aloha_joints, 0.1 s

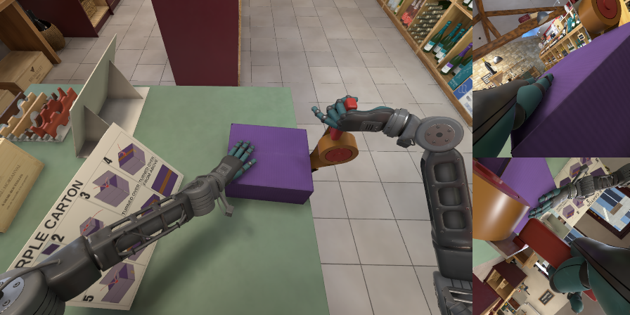R joints -14 36 40 122 93 -58 -137, 499 -446 313, 99 -11 -6, 9 97 -23, 0, tips 31 78 88, 21 100 124, 3 39 78, -7 20 78. L joints 68 13 -100 85 16 -24 62, 529 -178 65, 23 -34 -91, -52 75 -41, 30, tips 56 -104 74, 27 -145 95, 4 -154 101, -18 -145 97. Torso joints 319. Base. Head -25 58. Camera 223 -29 709, 48 -22 -85, -42 -91 0
[1.187, 0.233, -1.743, 1.490, 0.283, -0.418, 1.073, 0.31, 0.056, -0.104, 0.074, 0.027, -0.145, 0.095, 0.004, -0.154, 0.101, -0.018, -0.145, 0.097, -0.249, 0.627, 0.690, 2.128, 1.626, -1.013, -2.386, 0.00, 0.031, 0.078, 0.088, 0.021, 0.100, 0.124, 0.003, 0.039, 0.078, -0.007, 0.020, 0.078, 0.319, 0.000, 0.000, 0.000, -0.435, 1.013]

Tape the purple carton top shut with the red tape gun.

[1.209, 0.224, -1.776, 1.482, 0.331, -0.425, 1.065, 0.16, 0.056, -0.104, 0.075, 0.026, -0.143, 0.097, 0.004, -0.144, 0.111, -0.018, -0.142, 0.101, -0.236, 0.637, 0.646, 2.144, 1.589, -0.983, -2.342, 0.00, 0.030, 0.091, 0.068, 0.021, 0.096, 0.126, 0.003, 0.041, 0.074, -0.007, 0.019, 0.076, 0.318, 0.000, 0.000, 0.000, -0.435, 1.013]
